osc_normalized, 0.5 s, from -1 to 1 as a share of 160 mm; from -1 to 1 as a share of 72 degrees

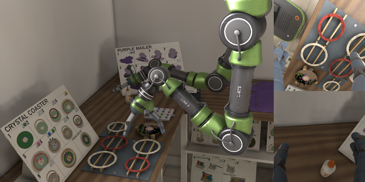R 772 -274 904, 89 -19 -42, -12 -97 19, 126, tips 0 -75 146, 12 74 147, -12 74 147. L 433 218 921, -1 -1 -100, 87 50 -2, 126, tips 0 75 145, 12 -74 147, -12 -74 147. Base. Camera -7 1243 1546, 38 -85 -38, -92 -39 -5

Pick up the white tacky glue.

[-0.025, -0.006, 0.020, 0.000, -0.002, 0.000, -1.00, 0.000, 0.000, 0.000, 0.000, 0.000, 0.000, 0.000, 0.000, 0.000, -0.026, -0.006, 0.013, 0.000, -0.003, 0.000, -1.00, 0.000, 0.000, 0.000, 0.000, 0.000, 0.000, 0.000, 0.000, 0.000, 0.126, 0.048, -0.001]
